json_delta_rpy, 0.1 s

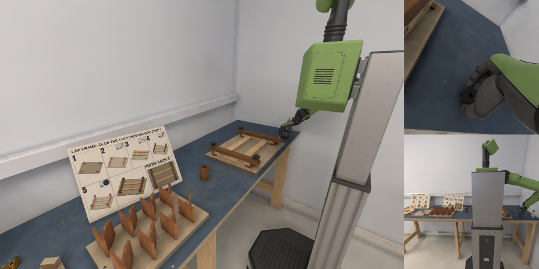R 282 -488 25, 0 0 -100, 95 -31 0, 35, tips 15 21 124, 24 71 125, 6 71 125, -10 40 66. Base. Camera -52 881 567, 60 -71 -37, -77 -64 -3

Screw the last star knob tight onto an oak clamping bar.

{"arm": {"grip": 0.18, "thumb": {"thumb_x": 0.0, "thumb_y": -1.4, "thumb_z": 0.1}, "index": {"index_x": 0.0, "index_y": -2.5, "index_z": 0.0}, "middle": {"middle_x": 0.0, "middle_y": -2.4, "middle_z": 0.1}}}
